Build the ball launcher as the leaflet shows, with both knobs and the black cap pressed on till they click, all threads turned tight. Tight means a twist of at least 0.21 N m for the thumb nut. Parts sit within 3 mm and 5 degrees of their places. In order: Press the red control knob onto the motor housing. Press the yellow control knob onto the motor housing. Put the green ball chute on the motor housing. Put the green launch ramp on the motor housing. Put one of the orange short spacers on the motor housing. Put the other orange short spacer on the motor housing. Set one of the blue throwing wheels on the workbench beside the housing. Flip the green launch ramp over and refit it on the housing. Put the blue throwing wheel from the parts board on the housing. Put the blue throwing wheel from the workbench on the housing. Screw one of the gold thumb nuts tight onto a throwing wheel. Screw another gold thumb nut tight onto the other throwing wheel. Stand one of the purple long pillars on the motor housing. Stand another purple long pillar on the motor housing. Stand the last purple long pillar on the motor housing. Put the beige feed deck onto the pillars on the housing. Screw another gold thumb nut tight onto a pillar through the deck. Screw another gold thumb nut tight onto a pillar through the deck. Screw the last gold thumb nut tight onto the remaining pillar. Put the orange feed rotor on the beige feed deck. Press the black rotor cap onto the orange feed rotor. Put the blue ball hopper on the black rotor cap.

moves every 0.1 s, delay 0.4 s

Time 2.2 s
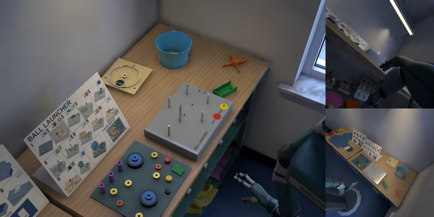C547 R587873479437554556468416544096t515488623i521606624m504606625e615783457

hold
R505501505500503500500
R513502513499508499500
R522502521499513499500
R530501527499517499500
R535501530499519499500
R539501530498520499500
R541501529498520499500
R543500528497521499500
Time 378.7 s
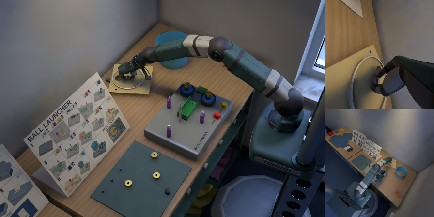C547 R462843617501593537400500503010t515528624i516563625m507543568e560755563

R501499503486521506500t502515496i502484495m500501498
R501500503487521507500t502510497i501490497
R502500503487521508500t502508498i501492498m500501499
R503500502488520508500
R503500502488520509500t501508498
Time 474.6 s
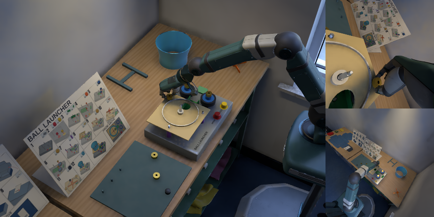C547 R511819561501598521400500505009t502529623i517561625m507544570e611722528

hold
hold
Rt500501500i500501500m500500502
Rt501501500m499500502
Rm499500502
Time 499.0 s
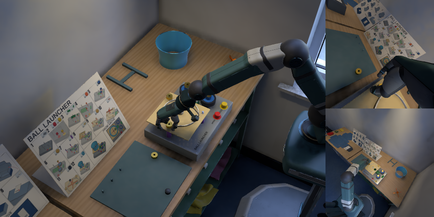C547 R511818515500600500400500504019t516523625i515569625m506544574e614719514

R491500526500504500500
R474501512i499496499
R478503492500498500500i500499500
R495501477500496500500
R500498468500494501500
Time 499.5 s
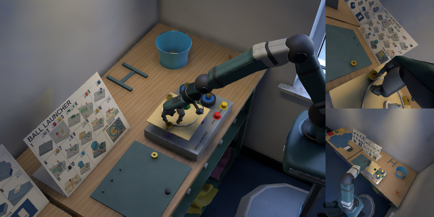C547 R515817526500600500401500512018t516524625i515571626m506544574e618716517

R496498467500494501500
R510499477500496500500t508505500
R526499492t505507499
R522498510500502500500t501502500
R505499523500505500500t499500500
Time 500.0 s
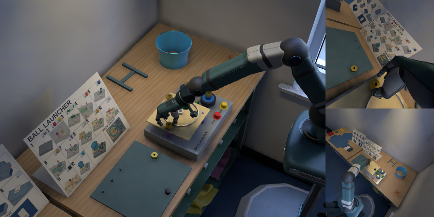C547 R509818519500600500400500506024t510518625i515570626m506544574e613719516

R501501530500506500500
R505501533500506499500
R491500526500505500500i499494499
R473501511500502500500
R478503492500498499500i500499500
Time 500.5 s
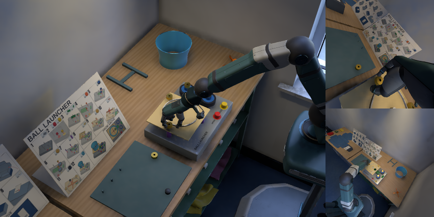C547 R514817519499600500400499508019t516524625i516573626m506544574e617716515

R495501477500495500500
R500498468500494501500
R497498467500494501500
R510499477500496500500t507505500
R526499493500499500500t505507499
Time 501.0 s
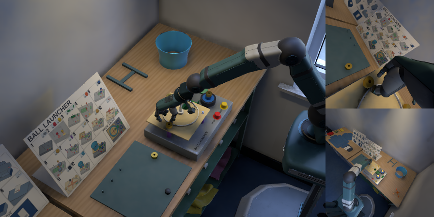C547 R508818525501600500401501511018t514524625i515569625m506544574e613719517

R522498510500502500500t501502500
R505499522500505500500t499500500
R500501529500506500500
R505502533500507499500
R491501527i499495499
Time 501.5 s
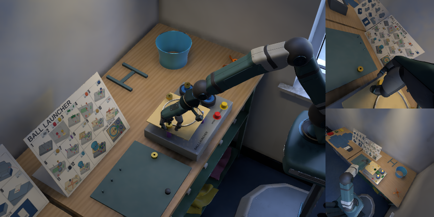C547 R515817515500600500400500504017t517524625i515569626m506544574e616717514

R473501512
R478502492500498500500
R496501477500495501500
R500498468500494501500
R492499467500494500500
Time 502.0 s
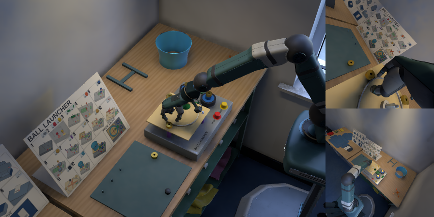C547 R512817527500600500401500513018t515524625i515570626m506544574e616717517

R490500478t507505499
R495500492t505508499
Rt501503499
Rt499500500
hold
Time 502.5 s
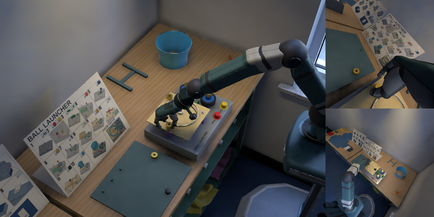C547 R507818516500600500400500504022t514520625i515569625m506544574e612720515

hold
R509499501
R523499501
R525499508500502500500
R514499518500504500500
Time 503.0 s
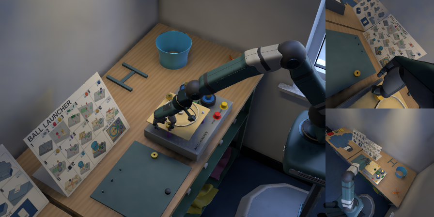C547 R506818515500600500400500504018t515524624i515569625m506544574e611720514

R506500526500505500500
R510501529500505500500
R505501525500504499500
R487501515i500494499
R478502499500499500500i500498500
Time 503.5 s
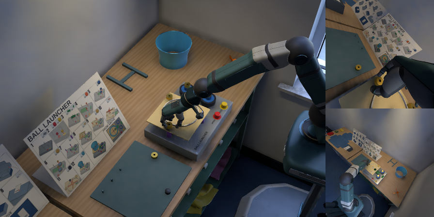C547 R514817519499600500400499508019t515524624i516572626m506544574e617717515

R486502484500497500500
R494499475500495500500
R490498470500494500500
R496500476t502503500
R514500488
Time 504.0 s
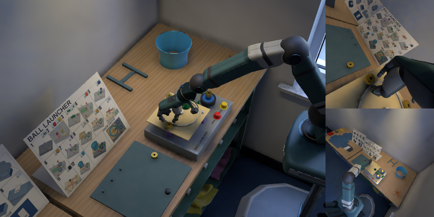C547 R510818525500600500401500511018t515524624i515569625m506544574e614718517

R522498504500501501500
R514498517500503501500t500501500
R507501525500505500500
R510502529500506499500
R505502525500505499500
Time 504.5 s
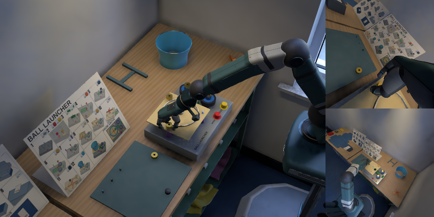C547 R512817515500600500400500505018t515524624i515569626m506544574e614718514

R487502515i500495499
R478502499500499499500
R486501484500496500500i500500499
R493499474500495501500i500501500
R490499470500494501500t501500500
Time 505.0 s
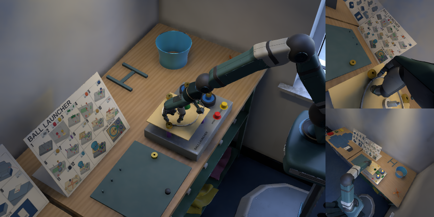C547 R515817526499600500401499512018t515524624i515570626m506544574e618716517

R496500476500496500500
R514500488t504506499
R522498504500501500500
R514498517500503500500t500501500
R506501524500505500500
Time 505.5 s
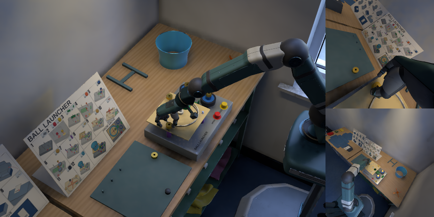C547 R508817517500600500400500505023t513519625i515570625m506544574e613719515

R510501528500506500500
R505501525500505499500
R487502516i500495500
R477503499500499499500i500498500
R487502484500496500500
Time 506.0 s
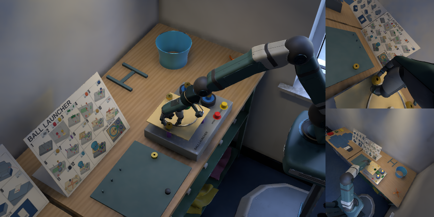C547 R514817521499600500400499509019t515524624i515573626m506544574e617716515

R494499474500495501500
R490498470500494501500
R495500476500496500500t504502500
R514500488t504505499
R523498504500501500500
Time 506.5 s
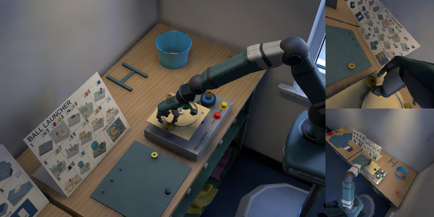C547 R510818523500600500400500509018t513523624i515569625m506544574e614719517

R514498517500503501500t500501500
R506501525500505500500
R510502528500506499500
R505503525500505499500
R486504516i499499500
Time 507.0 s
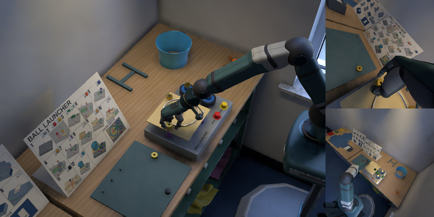C547 R514817517500600500400500506018t516524624i515569625m506544574e616717514

R477503499500499499500
R487501484500497500500
R494499474500495501500
R490498470500494501500
R492500477500495500500
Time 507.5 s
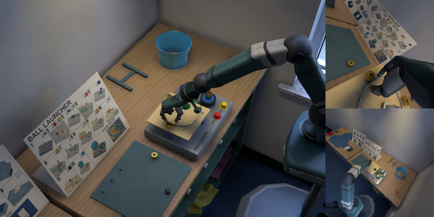C547 R511817527500600500401500512018t515524624i515570625m506544574e616717517

R506501491t503505499
R515499506500501500500
R512499517500504500500t500501500
R503502516
R500503509500502500500
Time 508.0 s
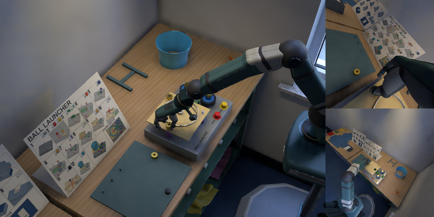C547 R508818516500600501400500504019t515523625i515570625m506544574e612719514

hold
hold
hold
R500501501499501500500t500499500
R500500501497505501500
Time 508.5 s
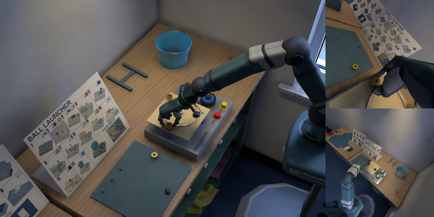C547 R512818521500600500400500508018t515524624i515570625m506544574e615718516

R500500501494509503500
R500500502492511504500
R501501502491512503500
R501502502491512503500
R501503502492511503500
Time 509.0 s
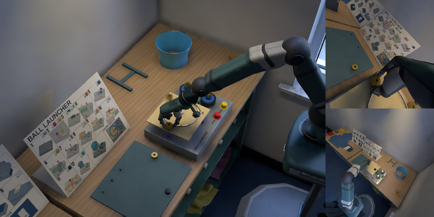C547 R512818521499600497401499513018t515524624i515570625m506544574e615718516

R501502502495507503500
hold
hold
hold
Rt500505500i500495500
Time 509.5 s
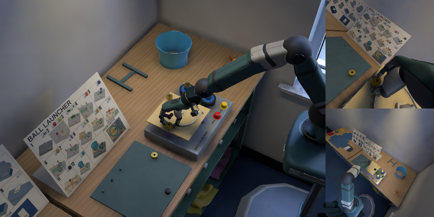C547 R512819521491598484405497532019t515523624i515570625m506544574e616717516

hold
Rt500505500i500494500
Rt500499500i501494500
Rt500502500i500498500
Rt500508498i501493498m500500499
Rt501515496i502488496m500500497
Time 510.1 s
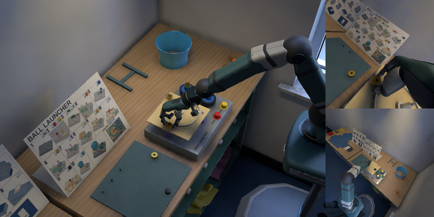C547 R512819521490598483406496533014t515526625i515566626m506544574e616717516

Rt501517495i502485495
Rm500500497
R500500500t501517495i502484495m500500497
Rm500500497
Rm500500497
hold
Rm500500497
hold
Rm500500497
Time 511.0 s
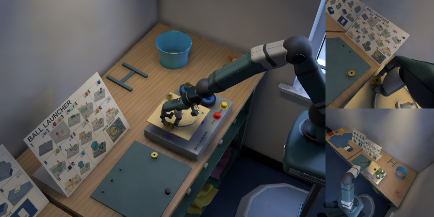C547 R512819521490598483406496533011t516528624i515564625m507544569e616717516

hold
Rm500500497
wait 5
Rt501508498i502492498m500500501
Rt500496500i500504500m500500502
Rt498495500i501505500m500500503
Rt493497500i506503500m500500503
Rt487502500i512498500
Rt485506500i514494500m500500502
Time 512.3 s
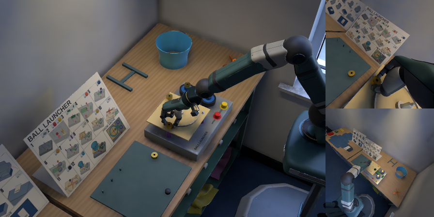C547 R512819521490598483406496533011t516528624i515564625m507544563e616717516

Rt490508500i510492500
Rt496512499i502490499m500500502
Rt503516497i494486496
Rt506519496i491484494
Rt509513497i492487495
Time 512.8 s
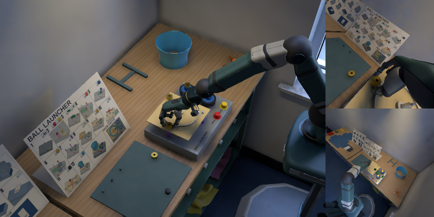C547 R512819521490598483406496533015t507525625i527565626m507544567e616717516

Rt509513497
Rt510513497i494487495m500500501
Rt510514496i493487494
Rt511515495
Rt511516495i493486494
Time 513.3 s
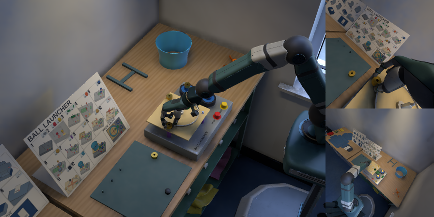C547 R512819521490598483406496533006t507531626i528559626m507544569e616717516

Rt512517494
Rt511518494i496485494
Ri498485495
Rt505500500i496502500
Rt504497500i497505500
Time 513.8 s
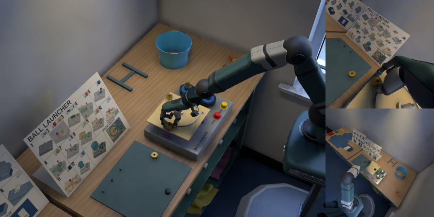C547 R511819521490598484406496533009t509529625i522561625m507544569e616717516

Rt504496500i499505500
Rt498498500i504503500
Rt490501500i510499500
Rt486505500i514495500
Rt487507500i512493500
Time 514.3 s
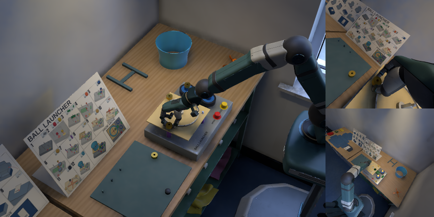C547 R511819521490598484406496533014t513526625i515566626m507544569e616717516

Rt493509499i505492499
Rt500514498i497488497
Rt506519496i492484495
Rt509514498
Rt509513497
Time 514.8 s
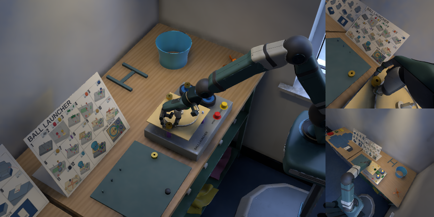C547 R512819521490598483406496533013t506526626i529564626m507544569e616717516

Ri493487495
Rt509514496i492487495
Rt510515495i492487494
Rt511516495i493487494
Rt512516494i494486494
Ri495486494
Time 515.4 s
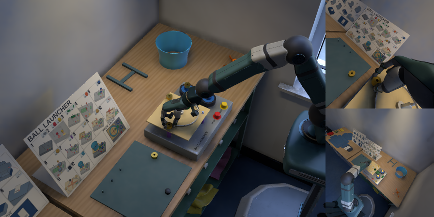C547 R512819521490598483406496533006t508530626i528558625m507544569e616717516

Rt512518494i496485494
Rt507517495i497486495
Rt506510497i498493497
Rt505500499i497503499
Rt506495500i498507500
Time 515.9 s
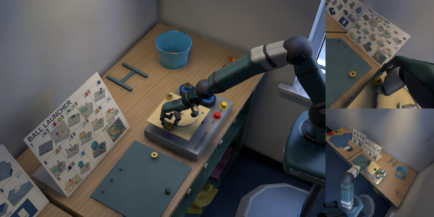C547 R511819520490598484406495533009t509529624i520561625m507544569e616717516

Rt504496500
hold
hold
R500500500
hold
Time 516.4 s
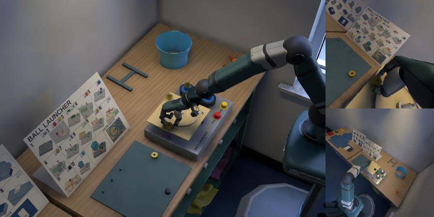C547 R511819521490598483406496533014t515526624i516566625m507544569e616717516

Rm500499503
R500500501m499499504
Rt500498500i500504500
R500493500t500492500i500510500m500500502
R499484498
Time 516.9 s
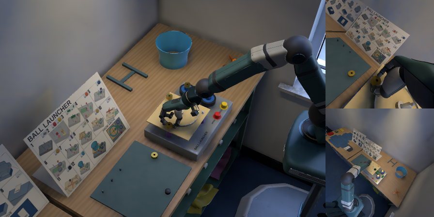C547 R512819521490598483406496533018t516524624i515569625m507544569e616717516

R495481493502496499500
R490485487506490498500
R486495483510484498500
R485502481512481498500
R486508480513479498500
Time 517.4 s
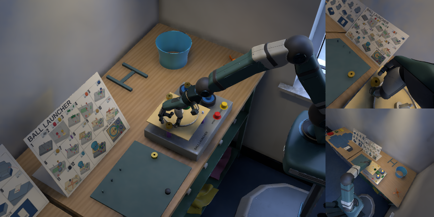C547 R511816521490598483406496533027t516518624i515577625m506543574e617716516

R486512479513479498500
R484519477513479498500
R483526475512480499500
R484533477508485500500
R487537480504491500500
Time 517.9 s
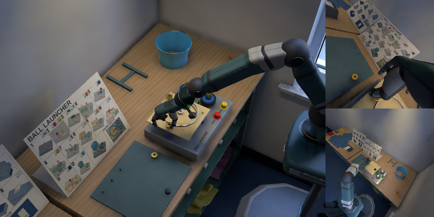C547 R505814514496600498400496506030t516516624i515579625m507543574e613719514

R491534487501496500500
R495528493
R498519497
R500513499
R501508499
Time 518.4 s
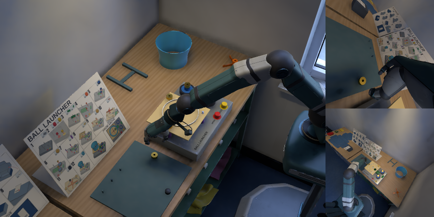C547 R498828504497599515403500477030t516516624i515579625m507543574e601728510

hold
R500500500
hold
hold
R500506500t500503500i500498500
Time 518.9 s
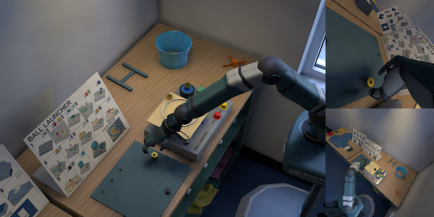C547 R496838502497599515403500475030t516516624i515579625m507543574e596733509

R500512499500499500500t500505500i500495500
R500515499
R500513500t500504500i500495500
R501509501t500503500i500495500
R500506501t500503500i500495500
R500503500500500500500t499503500i499495500
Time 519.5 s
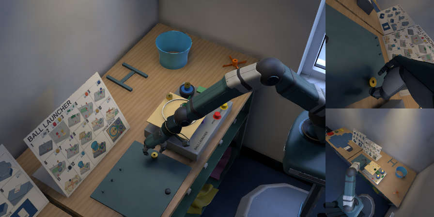C547 R496841501496599515403500475025t516519624i515576625m507543574e595734508

Rt499503500i499495500
Rt500503500i500495500
Rt500501500i500495500
Rt500498500
Rt500504500i501496499
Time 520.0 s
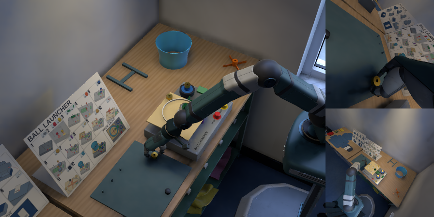C547 R496845501496599515403500475017t515523624i515568625m507543574e594736508

R501495500t501508499i501494498m500500497
R501488500t501506499i501495498
R501478501t500506499i500494499m500500497
R502469502i501494499m500500497
R506459505500501500500t500507498i501492498m500500497
R510452508t500509498i501491498m500500497
